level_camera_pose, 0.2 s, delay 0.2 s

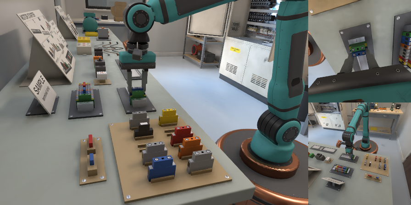R -45 260 674, 0 100 0, -96 0 -29, 37. Camera 312, 2 42 91, 100 -5 0
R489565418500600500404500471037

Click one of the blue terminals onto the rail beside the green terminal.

R489570419500600500404500471027
